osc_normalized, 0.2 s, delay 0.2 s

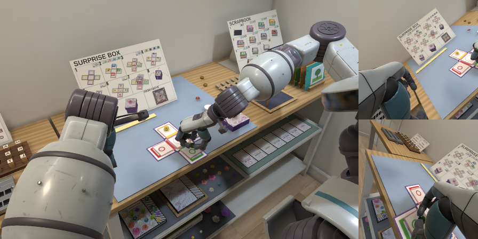R 628 79 857, 3 0 -100, 82 57 2, 2, tips 24 41 134, 27 71 136, 9 55 81. L 602 401 1029, 0 0 -100, -99 17 0, 35, tips 23 -20 140, 23 -96 142, 9 -54 93. Base. Camera 67 549 1548, 64 -47 -61, -59 -81 0

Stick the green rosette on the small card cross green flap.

[0.014, -0.032, -0.064, 0.000, 0.000, 0.000, 1.00, 0.000, 0.000, 0.000, 0.000, 0.000, 0.000, 0.000, 0.000, 0.000, 0.000, 0.000, 0.000, 0.000, 0.000, 0.000, 0.41, 0.000, 0.000, 0.000, 0.000, 0.000, 0.000, 0.000, 0.000, 0.000, 0.000, 0.000, 0.000]
